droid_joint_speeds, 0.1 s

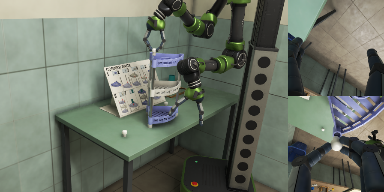R joints -60 42 79 -26 -88 -131, 438 341 424, -3 15 -99, -99 -14 1, 15, tips 0 -17 145, 12 15 146, -12 15 146. L joints 50 -15 110 -27 -105 -44, 244 489 147, 22 24 -95, -97 -8 -25, 126, tips 0 75 145, 12 -74 147, -12 -74 147. Torso joints 734. Base. Camera 210 1671 660, 18 -92 -34, -98 -21 5

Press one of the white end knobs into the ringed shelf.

[0.00, 0.00, -0.05, 0.02, 0.02, 0.02, 1.00, 0.000, 0.000, 0.000, 0.000, 0.000, 0.000, 0.000, 0.000, 0.000, 0.00, 0.00, 0.00, 0.00, 0.00, 0.00, 0.00, 0.000, 0.000, 0.000, 0.000, 0.000, 0.000, 0.000, 0.000, 0.000, 0.000, 0.000, 0.000, 0.00]
